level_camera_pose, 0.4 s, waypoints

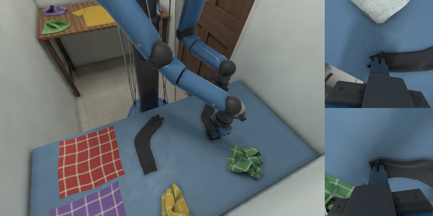R 265 679 360, 0 100 0, -33 1 94, 3. L 303 680 576, 0 100 0, -62 0 -78, 3. Base. Camera 1444, 2 79 61, 100 -2 0
R566670340500600500467501594003 L576670394500600500438500422003 B500500500

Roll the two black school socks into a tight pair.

R566663342500600500467500594000 L576663392500600500438500422000
